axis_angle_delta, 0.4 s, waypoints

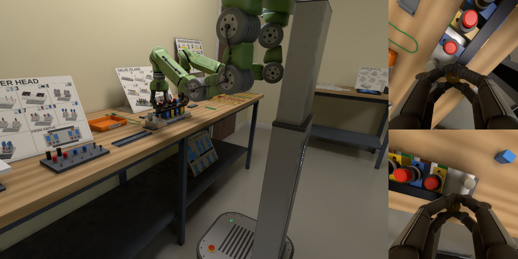R 512 -107 103, 0 0 -100, 31 -95 0, 0, tips 20 0 145, 18 7 146, -18 4 145, -18 -6 146. L 512 109 103, 0 0 -100, -83 -56 0, 0, tips 20 4 146, 18 -5 146, -18 -5 146, -18 6 145. Base. Camera -243 961 397, 50 -80 -34, -84 -55 4

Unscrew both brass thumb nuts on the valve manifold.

right position: -0.1 0.0 -0.1; rotation: -0.16 0.33 -0.93 0.1; gripper: 1.1; thumb: -0.1 -1.5 0.1; index: 0.0 0.8 0.0; middle: 0.0 1.1 0.1; ring: 0.0 -0.9 0.0
left position: 0.0 0.0 0.0; rotation: -0.21 0.00 -0.98 0.1; gripper: 1.1; thumb: -0.1 1.1 0.1; index: 0.0 -1.0 0.1; middle: 0.0 -1.0 0.1; ring: 0.0 0.9 0.1
base: 0.0 0.0 0.0
